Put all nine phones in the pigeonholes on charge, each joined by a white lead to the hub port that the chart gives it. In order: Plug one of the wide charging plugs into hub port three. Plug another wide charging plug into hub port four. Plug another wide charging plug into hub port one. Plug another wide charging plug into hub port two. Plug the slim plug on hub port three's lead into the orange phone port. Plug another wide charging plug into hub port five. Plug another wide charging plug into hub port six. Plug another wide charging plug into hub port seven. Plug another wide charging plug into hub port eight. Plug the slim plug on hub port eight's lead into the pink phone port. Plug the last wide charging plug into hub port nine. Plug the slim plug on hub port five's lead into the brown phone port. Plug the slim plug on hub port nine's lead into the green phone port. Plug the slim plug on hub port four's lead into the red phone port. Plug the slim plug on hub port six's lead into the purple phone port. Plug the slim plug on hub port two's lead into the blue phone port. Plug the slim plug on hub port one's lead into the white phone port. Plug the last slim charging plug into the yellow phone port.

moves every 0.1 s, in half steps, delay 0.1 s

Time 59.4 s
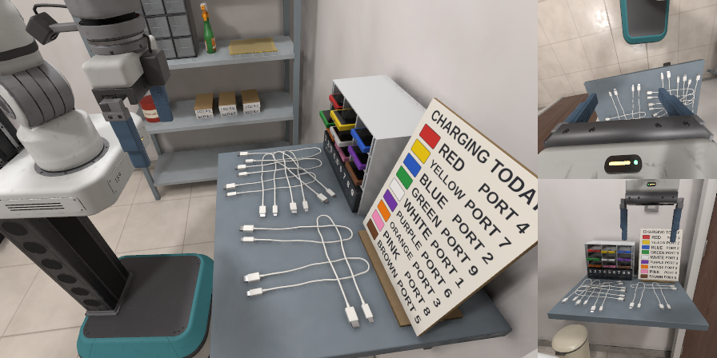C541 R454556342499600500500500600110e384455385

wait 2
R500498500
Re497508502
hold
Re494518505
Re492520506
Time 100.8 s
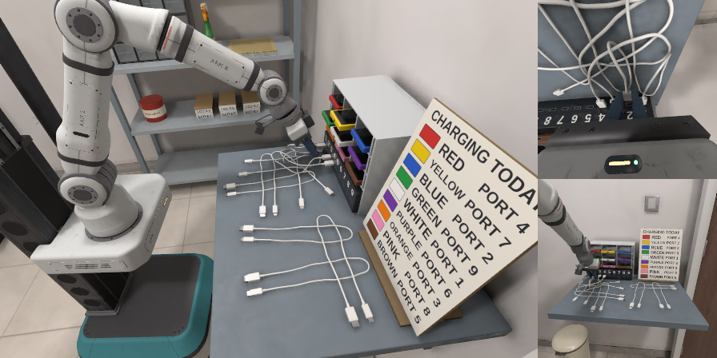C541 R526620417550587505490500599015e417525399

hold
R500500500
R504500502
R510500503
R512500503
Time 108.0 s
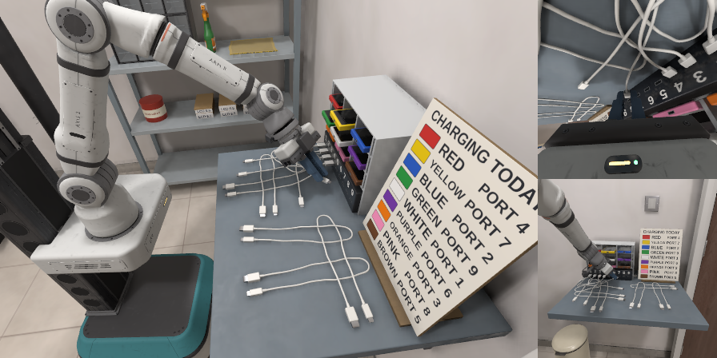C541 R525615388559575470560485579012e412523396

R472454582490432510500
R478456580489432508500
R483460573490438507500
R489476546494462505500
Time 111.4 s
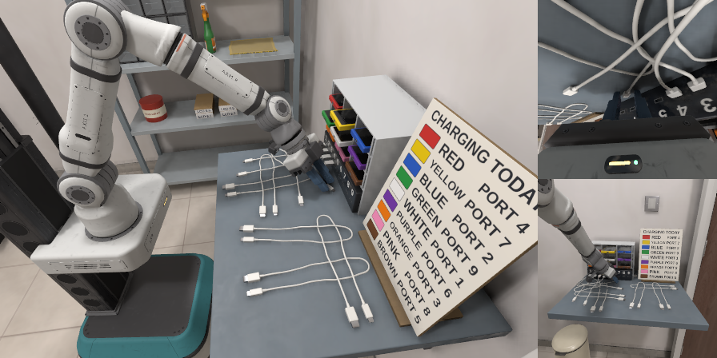C541 R532625385558576470553493584021e422528395

R500500500
hold
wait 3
R495488504
R486474508
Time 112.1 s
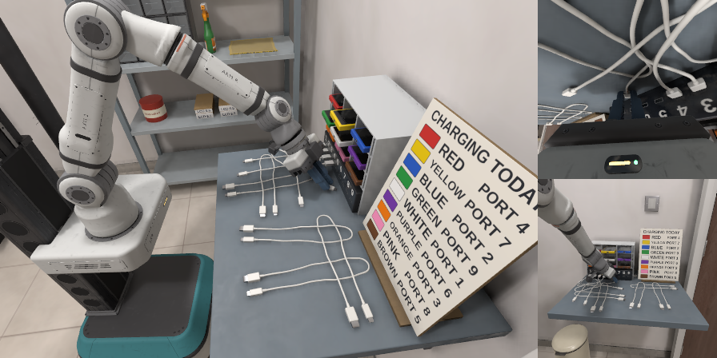C541 R532625385558576470553493584011e422527396

R476450518500496500500
R470432533500490500500
R471430557497470502500
R473438581495450504500
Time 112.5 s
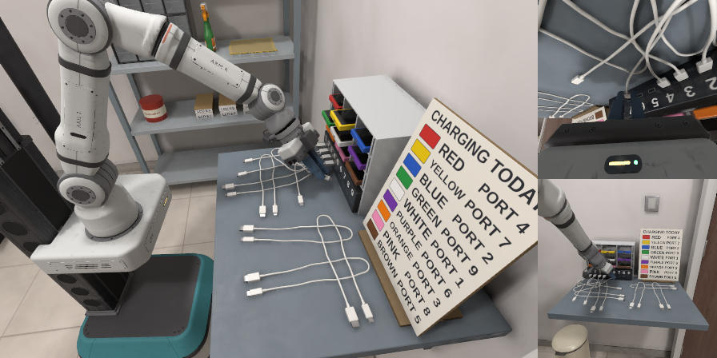C541 R526613392560576475545493589011e411523396

R479446594494438505500
R483450596494434505500
R498466590492440503500
R512484576494450502500
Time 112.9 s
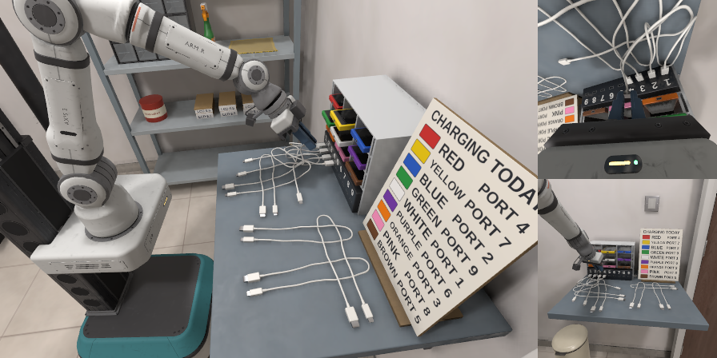C541 R523604409563577496508498600011e403520396

R523504547496468501500
R523514520500486500500
R515512504
hold
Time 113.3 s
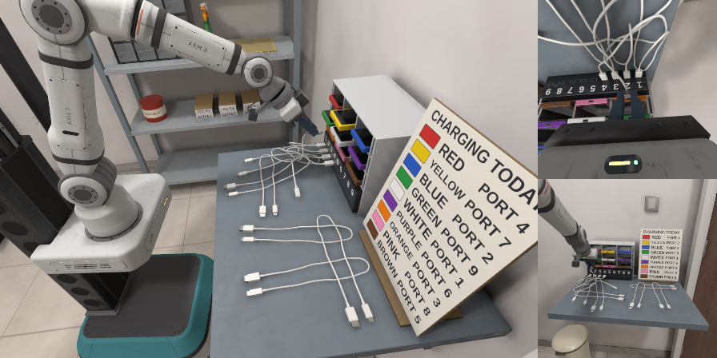C541 R527604417563578507490500599011e407521397

hold
hold
R500500500
R504500502
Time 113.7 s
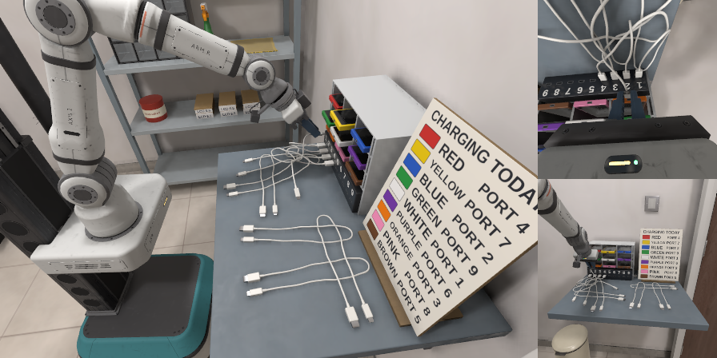C541 R527605417563578507490500599011e407521397

R508502504
R511502504
R512500503
R511500502
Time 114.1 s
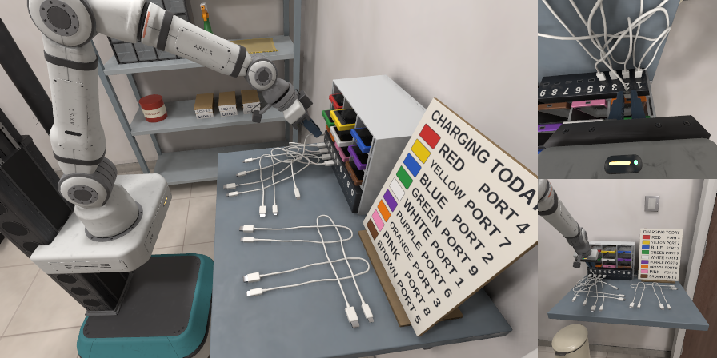C541 R529605418563578507490500599011e409522398

R511500502
R511500502
R513498500
R514498502
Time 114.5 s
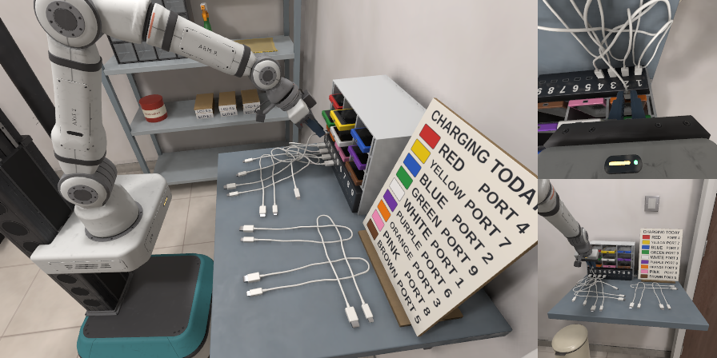C541 R531605418562578507490500599011e411523398

R516498501
R518498501
R518498501
R520498503
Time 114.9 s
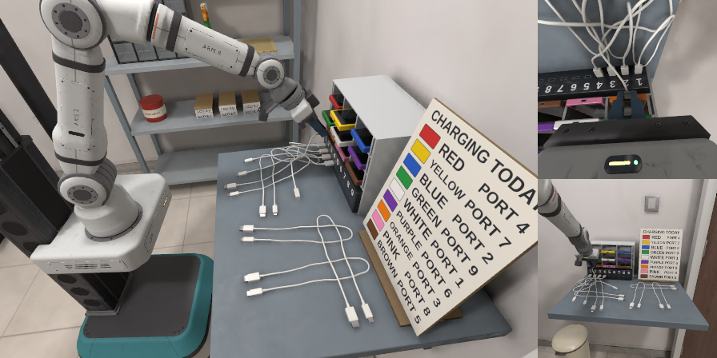C541 R532605418561579507490500599011e413524398

R521498501
R503502500500500500500
R500500500500500497500
hold
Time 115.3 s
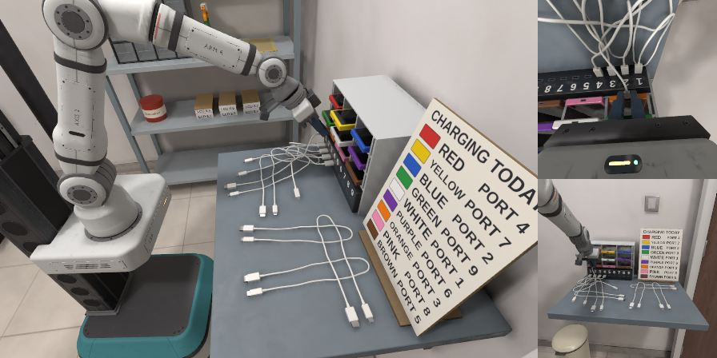C541 R533605418561579506490500599011e413523398

hold
hold
hold
R503498500500500497510
R503498500500500497508
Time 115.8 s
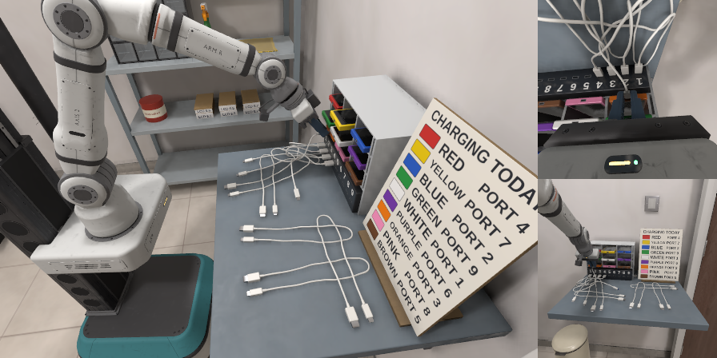C541 R533605418562578507490500599013e413523398

hold
hold
R497498500
R486490498
R471480495500502500500
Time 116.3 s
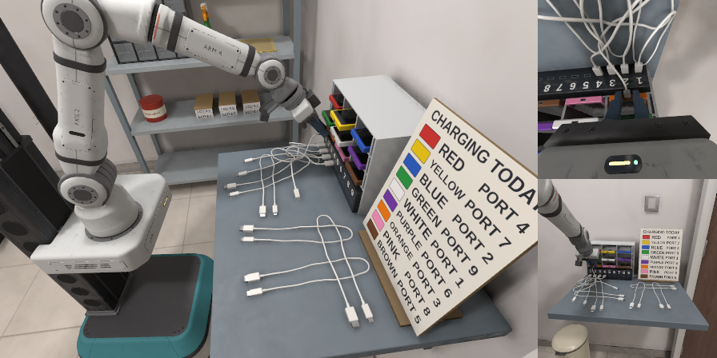C541 R533605418562578507490500599019e412523398

R447472480500516500500
R430474460500534503505
R428488439502556506500
R438504424502572509500
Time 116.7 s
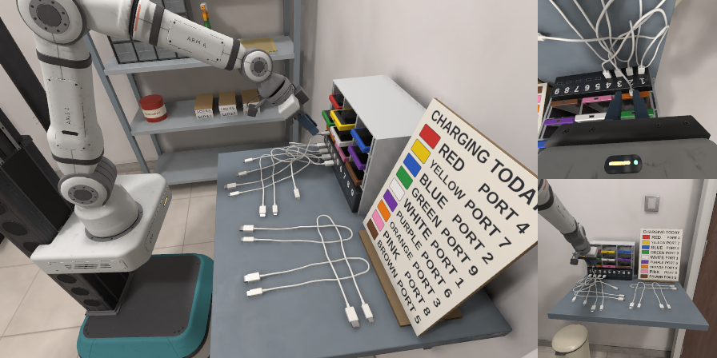C541 R521600413562578497505500600020e400519397

R441516412502584509500
R435518404503592508500
R430518398506598508500
R429520396506600508500
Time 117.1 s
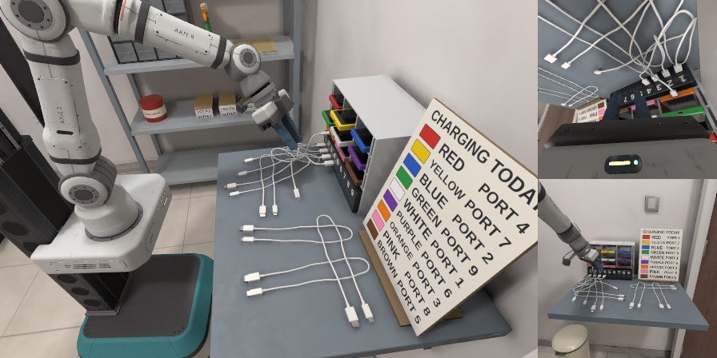C541 R509603394546582466560499580024e399519396

R427520397508600507500
R425518398509600506500
R435532414508586504500
R452558436505564504500
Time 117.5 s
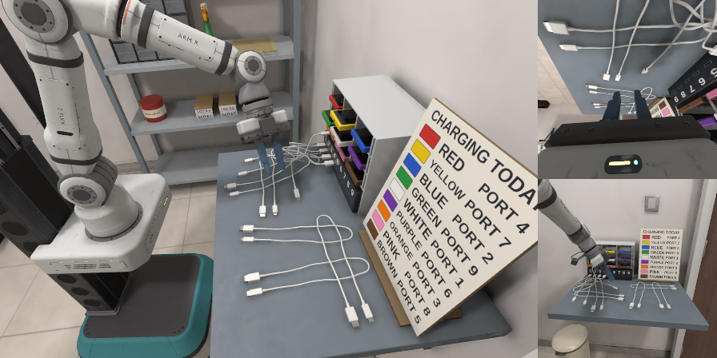C541 R494606374513586450597499523024e403520394

R469566463502538503500
R487556482501518502500
R498532497
R500514500
